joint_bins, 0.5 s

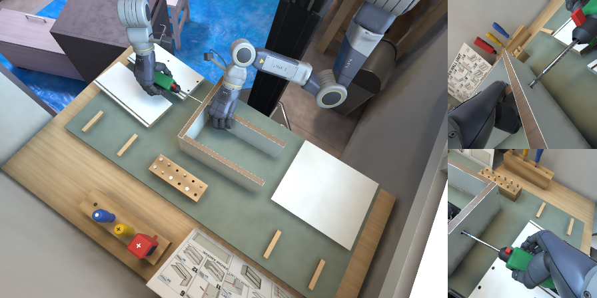R joints 70 67 -102 100 71 -64 36, 415 -214 114, -41 24 -88, 91 7 -40, 36, tips 14 18 124, 21 68 125, 4 69 125, -13 69 121, -28 67 109. L joints 0 17 -62 96 -22 -93 56, 400 -2 70, 2 17 -99, -100 -1 -2, 10, tips 7 -33 123, 20 -57 125, 4 -57 125, -14 -57 122, -28 -57 109. Torso joints 682. Base. Camera 751 179 840, -33 -14 -93, -55 83 7

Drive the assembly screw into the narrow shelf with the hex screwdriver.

128 128 128 128 128 128 128 56 128 128 128 128 128 128 128 128 128 128 128 128 128 128 128 128 128 128 128 128 128 128 0 128 128 128 128 128 128 128 128 128 128 128 128 128 128 128 128 128 128 128
